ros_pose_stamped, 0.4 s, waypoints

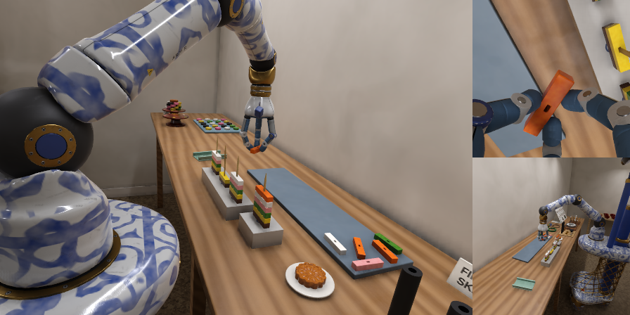R 511 359 159, 3 -2 -100, -57 82 -3, 20, tips 0 -18 147, 16 10 146, -15 10 146. Base. Camera 167 -382 383, 34 89 -31, 94 -33 7
pose: {position: {x: 0.5106, y: 0.3586, z: 0.1589}, orientation: {x: -0.301, y: 0.954, z: -0.014, w: 0.009}}
gripper: {position: 0.0203}
thumb: {thumb_x: 0.0000, thumb_y: -0.0180, thumb_z: 0.1466}
index: {index_x: 0.0155, index_y: 0.0097, index_z: 0.1464}
middle: {middle_x: -0.0152, middle_y: 0.0097, middle_z: 0.1462}
base: {forward: 0.0000, left: 0.0000, turn_left: 0.000}

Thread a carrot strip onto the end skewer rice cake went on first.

pose: {position: {x: 0.4356, y: 0.4386, z: 0.1905}, orientation: {x: -0.609, y: 0.793, z: -0.016, w: 0.007}}
gripper: {position: 0.0053}
thumb: {thumb_x: 0.0000, thumb_y: -0.0138, thumb_z: 0.1449}
index: {index_x: 0.0126, index_y: 0.0077, index_z: 0.1454}
middle: {middle_x: -0.0123, middle_y: 0.0067, middle_z: 0.1452}
